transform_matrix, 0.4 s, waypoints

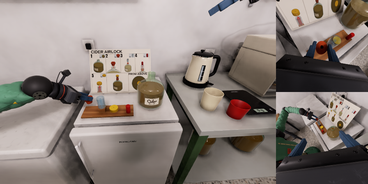R 585 -287 476, 23 77 -60, 93 -35 -9, 110. L 646 225 105, 56 -54 -63, -69 -72 0, 37. Base. Camera 148 -5 457, 83 -5 -55, -6 -100 0
right matrix: 0.283 0.931 0.230 0.585 0.536 -0.352 0.768 -0.287 0.796 -0.094 -0.598 0.476; gripper: 0.110
left matrix: 0.460 -0.691 0.558 0.646 -0.437 -0.723 -0.535 0.225 0.773 0.003 -0.634 0.105; gripper: 0.037
base: 0.000 0.000 0.000

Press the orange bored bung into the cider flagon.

right matrix: 0.284 0.931 0.229 0.585 0.536 -0.352 0.767 -0.287 0.795 -0.095 -0.599 0.476
left matrix: 0.473 -0.670 0.571 0.651 -0.424 -0.742 -0.519 0.193 0.772 0.003 -0.636 0.203; gripper: 0.027
